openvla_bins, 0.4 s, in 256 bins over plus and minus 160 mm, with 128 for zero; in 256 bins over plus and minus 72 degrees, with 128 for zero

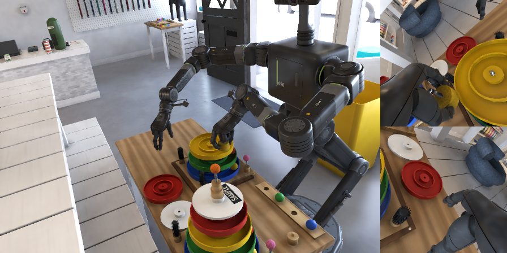R -118 71 1389, 10 87 48, -47 47 -75, 96, tips 15 -11 123, 24 105 125, 6 105 126, -10 40 66, -21 39 60. L 136 70 1194, 11 87 48, 93 -26 27, 36, tips 14 -22 124, 24 -72 125, 6 -73 125, -10 -42 56, -22 -42 51. Base. Camera 845, -10 -87 -48

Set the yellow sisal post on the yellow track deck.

128 128 129 128 128 128 255 128 128 128 128 128 128 128 128 128 128 128 128 128 128 128 93 105 176 127 117 122 54 128 128 128 128 128 128 128 128 128 128 128 128 128 128 128 128 128 128
